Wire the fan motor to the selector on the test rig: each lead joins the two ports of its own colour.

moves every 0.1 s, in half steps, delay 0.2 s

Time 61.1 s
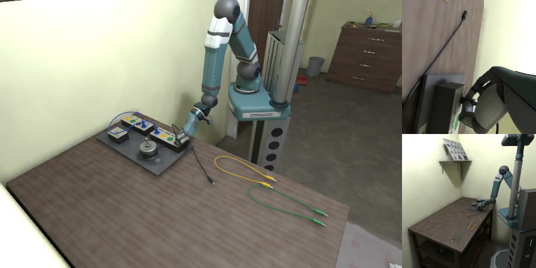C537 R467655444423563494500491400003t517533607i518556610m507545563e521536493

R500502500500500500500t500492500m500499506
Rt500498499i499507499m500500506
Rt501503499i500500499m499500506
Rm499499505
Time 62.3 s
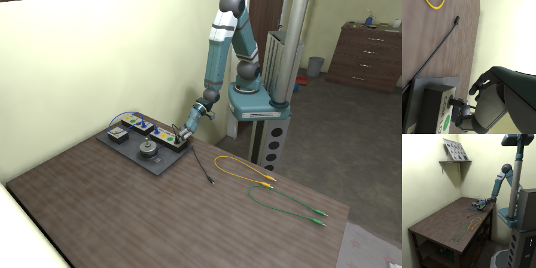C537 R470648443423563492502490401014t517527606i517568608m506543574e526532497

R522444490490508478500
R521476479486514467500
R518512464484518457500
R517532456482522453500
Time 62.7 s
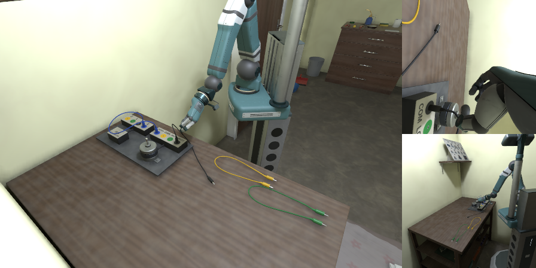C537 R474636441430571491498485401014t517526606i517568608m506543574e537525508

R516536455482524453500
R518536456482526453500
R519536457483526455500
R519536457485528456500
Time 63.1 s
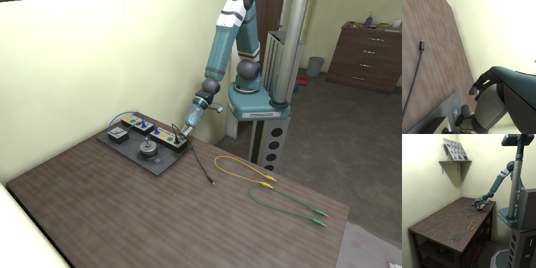C537 R479643433455589490475477406014t517526606i517568608m506543574e536527505

R519538457485530456500
R518538456485532456500
R518536456488532457500
R519532457488534457500
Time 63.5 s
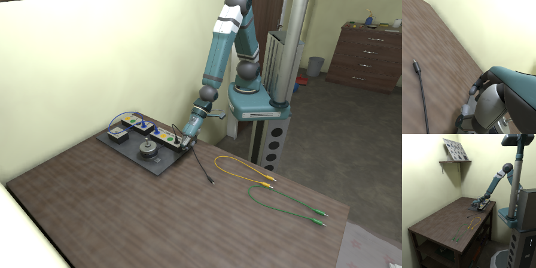C537 R484652424483598486449479416014t517526606i517568608m506543574e532531497

R518526460490534461500
R515520466492530466500
R514512473494522474500
R509506482496516482500
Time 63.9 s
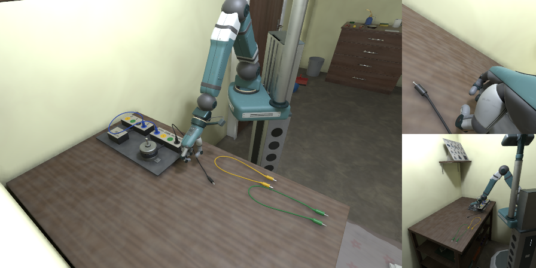C537 R488658415509597480427493433014t517526606i517568608m506543574e528535489

R504504489497510490500
R502502495
hold
R501500502500500500500
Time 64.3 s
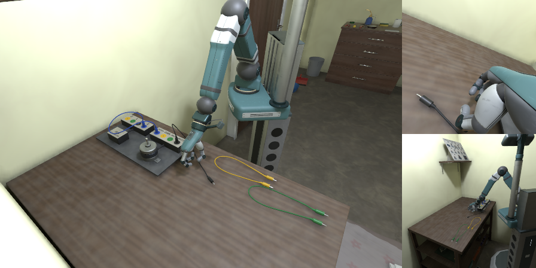C537 R490659411518595476419500441014t517526606i517568608m506543574e528537486

hold
hold
R504500498
R516506488494502496500
R531514476489506492500
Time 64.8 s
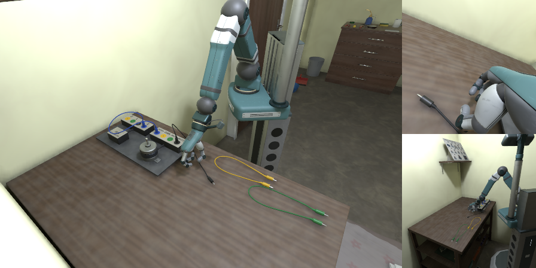C537 R490660411518595476419500441014t517526606i517568608m506543574e528537486

R546522467485508487500
R553524463482510486500
R551526464482510486500
R542526471485508487500
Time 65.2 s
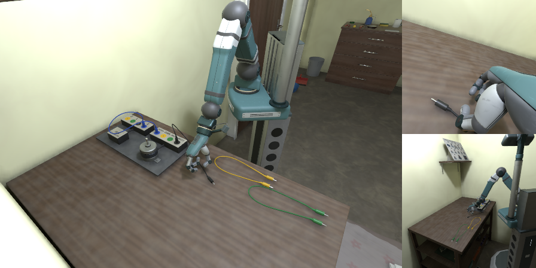C537 R497663406522592467417501444014t517526606i517568608m506543574e529539482

R526530481
R512530492496502497500
R504524498497500499500
R502516499
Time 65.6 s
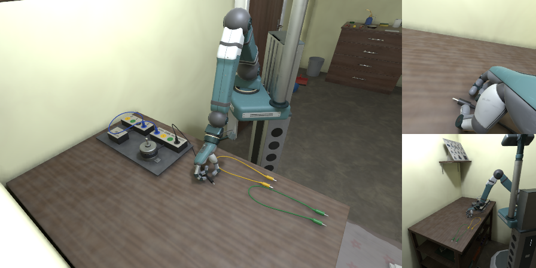C537 R505668400527587459415502448014t517526606i517568608m506543574e530544475

hold
hold
hold
hold
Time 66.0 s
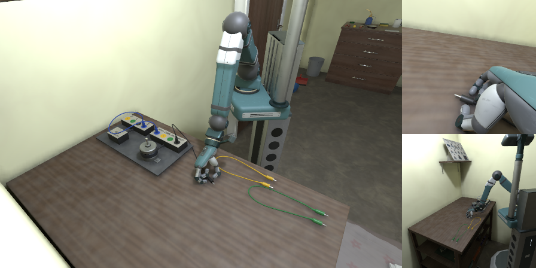C537 R505671400527587458415502448014t517526606i517568607m506543574e529547473

Rt500505500i500495500
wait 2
Ri500495500
Rt500501500i500495500
Rt500497500i501495500
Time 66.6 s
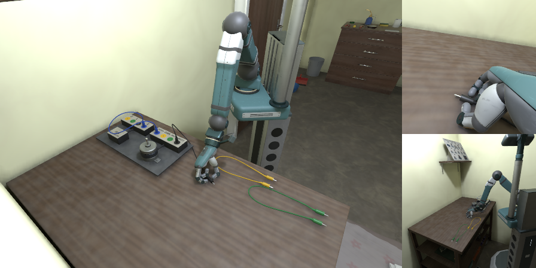C537 R505671400527587458415502448007t517531607i518563608m506543574e529547473

Rt500496500i501495500
Ri501495500
Ri500495500
Ri500495500
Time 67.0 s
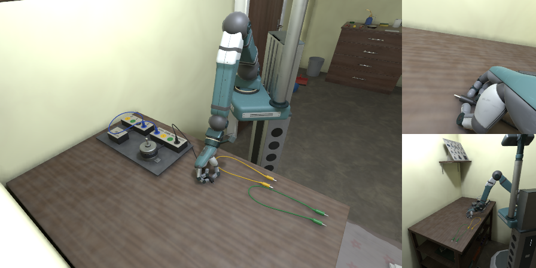C537 R505671400527587458415502448007t517529606i519558608m506543574e529547473

Rt500501500i500499500
Rt500504499i500498498m500500499
Rt501506498i501496497m500500497
Rt500503499i500498498
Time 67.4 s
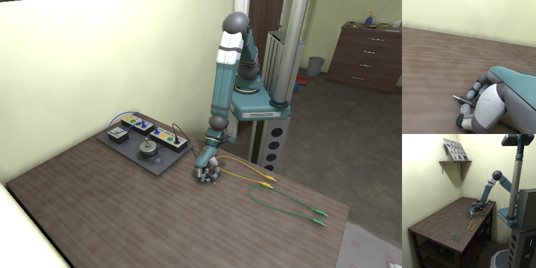C537 R505671400527587458415502448006t517528607i519554608m506543574e529547473

Rt501503499i501496499m500500497
Rt500502499m500500497
Rm500500497
Ri501495497m500500497
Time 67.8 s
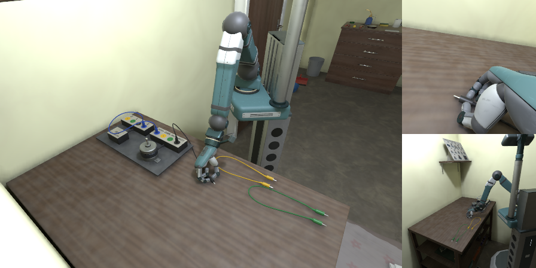C537 R505671400527587458415502448002t518531606i519554608m506544570e529547473

Rm500500497
R501492502m500500497
R501474502m500500497
R503456512504496503500
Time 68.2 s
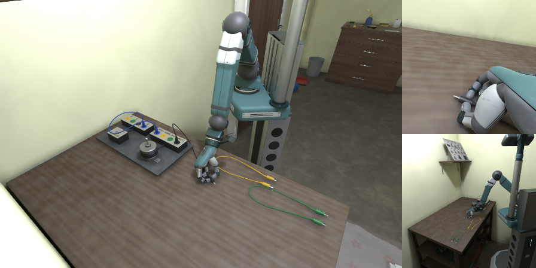C537 R505671400527587458415502448002t518532606i519554608m506544567e529547473

R512446530510486511500
R525442552516476519500t500502498m500501498
R537446573521464525500
R544450586524458531500t500503498i500494497
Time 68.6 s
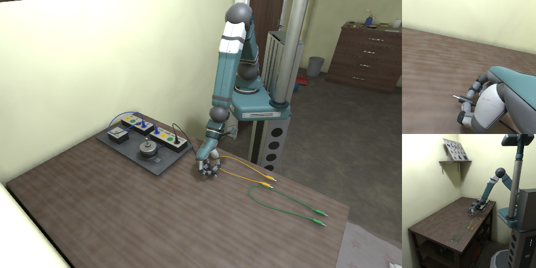C537 R506662404525590464418500443002t518532606i519554608m506544564e532541479

R546454591526454530500t500504498
R543452593527454529500i501493496
R537448595525456528500
R515438591521470521500
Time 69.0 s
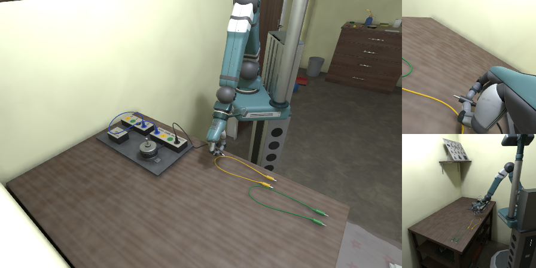C537 R514652423513598485439496421002t518533607i519555608m506545563e540529496

R484428581519488511500
R456422575515506504500
R440418573507520501500
R431416573503528501500
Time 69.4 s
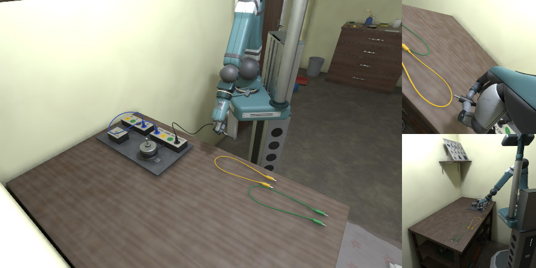C537 R515639441501600500453501412002t518533607i519555609m506545563e550522520

R424418572502532499500
R413426569505534497500
R402436569505536497500
R393454574503538501500
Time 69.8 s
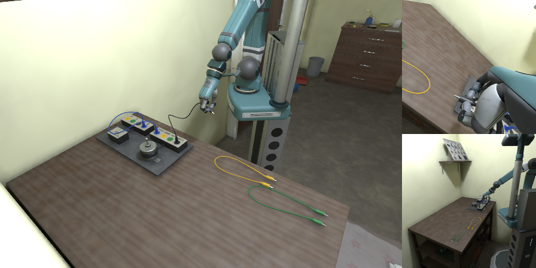C537 R501622456502600502437503423002t518533607i519555609m506545563e561522537

R393474583496538506500
R394490584495538509500
R395500582498536505500
R391506577502532504500
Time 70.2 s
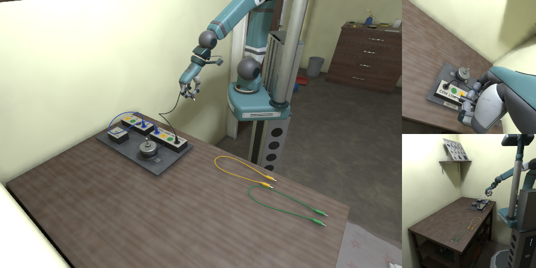C537 R482614470502600500419502442002t518533607i519555609m506545563e566523537

R384510572502528504500
R385518560507514510500
R391528541514494520500
R403534520520476528500
